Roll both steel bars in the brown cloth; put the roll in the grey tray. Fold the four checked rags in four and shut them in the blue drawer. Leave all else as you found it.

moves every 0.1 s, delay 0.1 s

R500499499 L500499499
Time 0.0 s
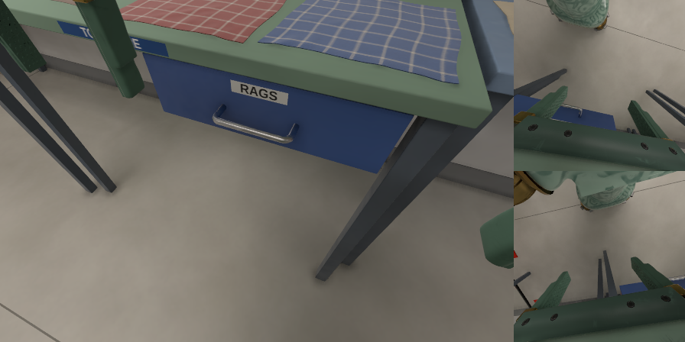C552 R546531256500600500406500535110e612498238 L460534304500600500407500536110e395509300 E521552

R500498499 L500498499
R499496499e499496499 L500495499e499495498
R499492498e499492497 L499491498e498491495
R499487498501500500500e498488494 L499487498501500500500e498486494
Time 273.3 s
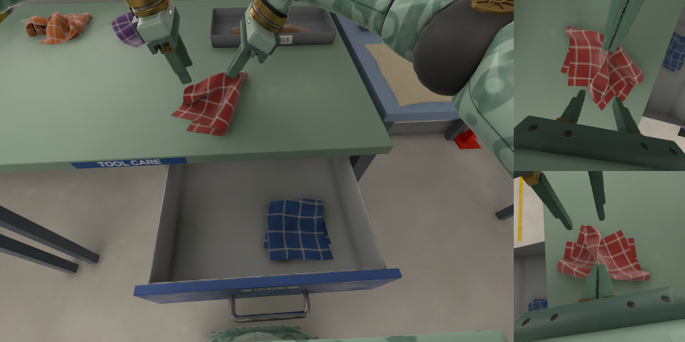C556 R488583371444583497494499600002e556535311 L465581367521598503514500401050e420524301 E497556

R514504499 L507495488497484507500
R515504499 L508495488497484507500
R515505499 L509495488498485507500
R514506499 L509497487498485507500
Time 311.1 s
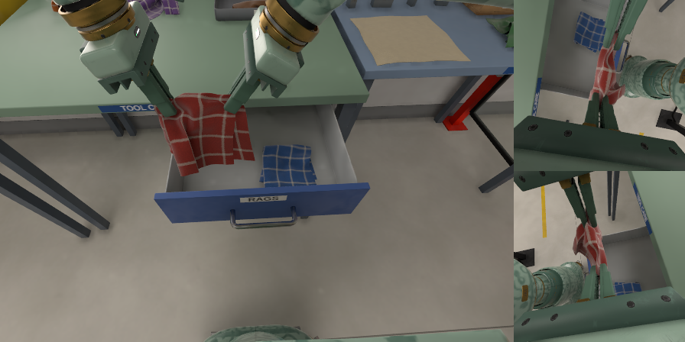C556 R491566325445583496493500600005e589521306 L468568323524597501506500400004e394512284 E497556

hold
hold
hold
hold
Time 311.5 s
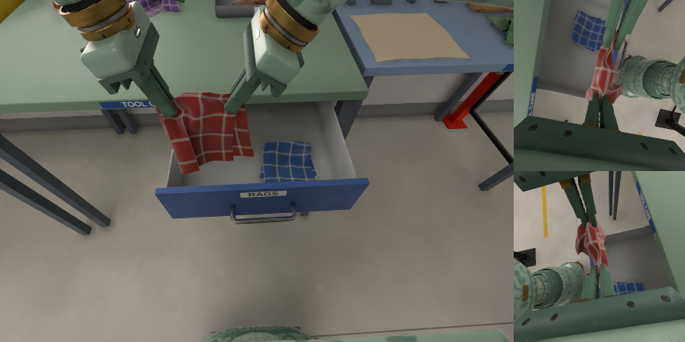C556 R491566325445583496493500600005e589521304 L468568323524597501506499400004e394512283 E497556

hold
hold
hold
hold
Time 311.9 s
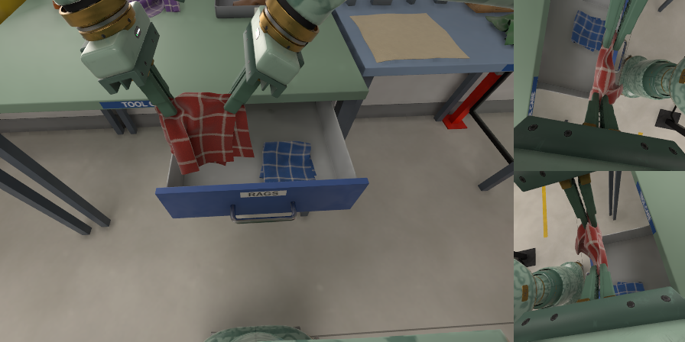C556 R491566325445583496493500600005e589521305 L468568323524597501506499400004e394512283 E497556

hold
hold
hold
hold
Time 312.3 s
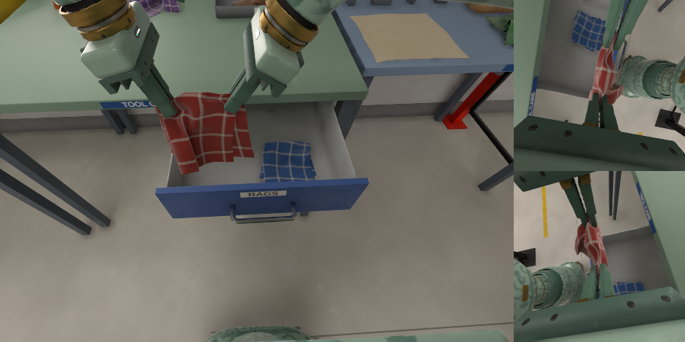C556 R491566325445583496493500600005e589521305 L468568323524597501506500400004e394512283 E497556

hold
R499501489498500500500 L499501489498500500500
R497502477495500500500 L497503477495500500500
R495504465493500500500 L495504465493500500500
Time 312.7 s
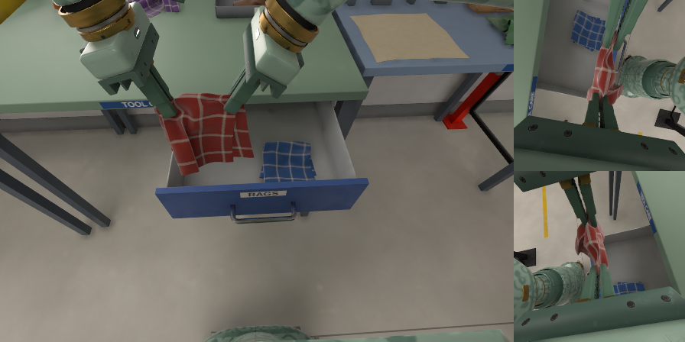C556 R491567323445583495493501600005e590521305 L468569322524597500506498400004e393512283 E497556

R494505457491500500500 L494505458491500499500
R494506454491500500500 L494506454490500499500
R494507455491500500500 L494508455490500500500
R496516464492500500500 L496517465492500500500
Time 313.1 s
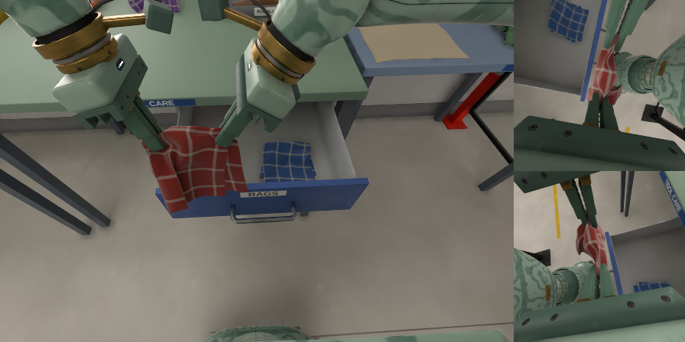C556 R489569307445582486494512599005e590522305 L466571305525596489506487401004e388515278 E497556

R497527477494500500500 L497528477495500500500
R499535489 L498535489497500500500
R500538497e498516503 L499537497e500515504
R502538501e499516502 L501537502e503514507
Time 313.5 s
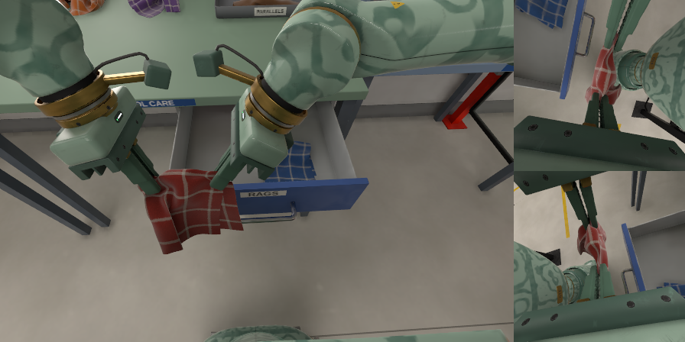C556 R487579296445581479494521598005e589529306 L464581295525595481506479402004e384521277 E497556

R504535504 L503535504
R508524510 L507524510
R511512515 L510512515
R512504517 L511504518
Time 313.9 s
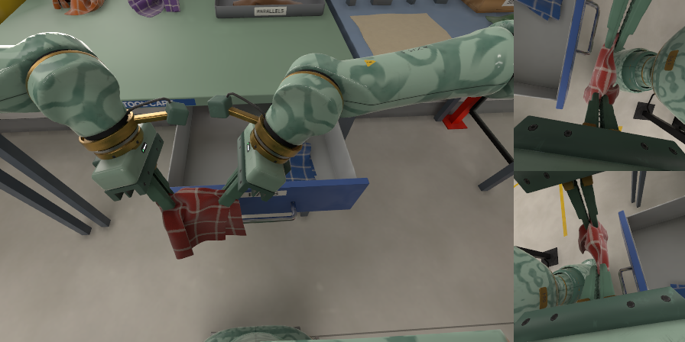C556 R489593298445581479494521598005e589535307 L466595297525595481506479403004e387527281 E497556

R512502518500500499500 L511501518
R511501519 L511500519
R510501520 L510501519
R509501520 L509502520
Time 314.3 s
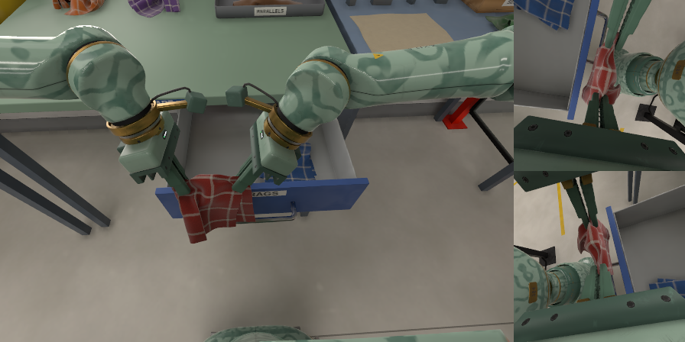C556 R494595306445581479494521598005e593537305 L471597305525595481506479402004e392527286 E497556

R508502520 L507502520
R505504520 L504503520
R502506520 L502505521
R500508520 L500507521
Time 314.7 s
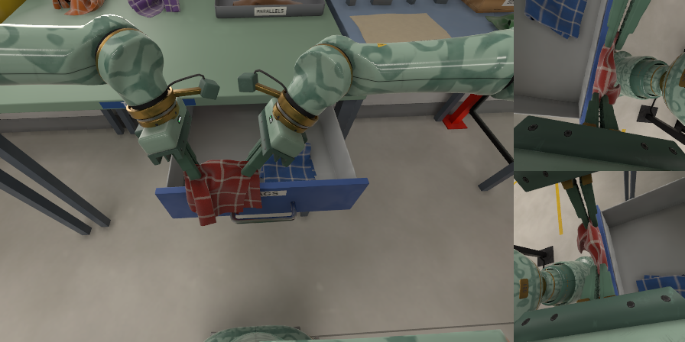C556 R497596315445581479494521598005e594538305 L474598313525595481506479403004e398528291 E497556

R500509520 L499509520
R499512518 L499512517
R499516515 L499515516
R499519513 L499519513
